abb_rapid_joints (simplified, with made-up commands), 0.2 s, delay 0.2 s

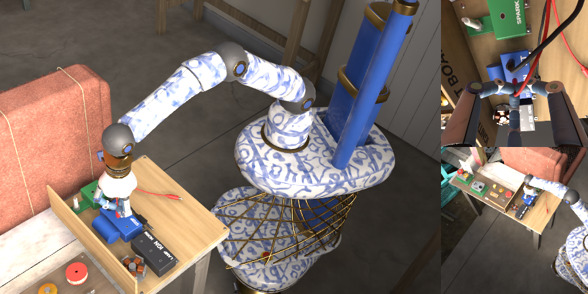R joints -14 49 11 65 -12 65 -142, 625 190 801, 5 -3 -100, -98 21 -5, 3, tips 0 -8 133, 9 5 134, -9 5 133. Torso joints 390. Camera 704 959 1787, -29 -66 -70, -95 30 11
MoveAbsJ [-14.1,48.9,10.5,64.8,-11.5,65.3,-142.3], v10, fine, tool0;
g_MoveTo 3.0;
Set_thumb [0.0,-8.1,133.5];
Set_index [8.6,5.2,133.6];
Set_middle [-8.9,5.2,133.4];
Set_torso [390.2];

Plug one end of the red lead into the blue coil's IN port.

MoveAbsJ [-14.2,50.2,10.5,65.2,-11.8,63.8,-142.0], v50, fine, tool0;
g_MoveTo 25.4;
Set_thumb [0.0,15.4,109.5];
Set_index [-21.7,-12.8,96.7];
Set_middle [21.1,-12.7,96.7];
